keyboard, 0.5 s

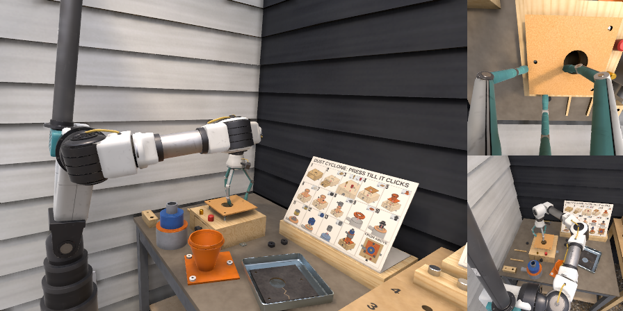R 20 455 1176, -1 100 0, -100 -1 -9, 79, tips 0 -46 199, 41 24 199, -38 22 199. Base. Camera 579, 1 22 98, 100 -4 0

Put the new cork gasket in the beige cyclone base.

> f17 w1 x15
